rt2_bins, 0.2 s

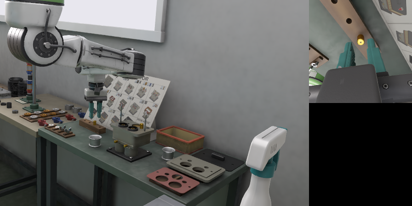R 805 326 875, 0 0 -100, 91 -42 0, 25. Base. Camera -104 -782 1306, 75 62 -24, 65 -75 8

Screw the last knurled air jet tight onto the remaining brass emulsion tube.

0 127 128 120 128 128 128 187 128 128 128
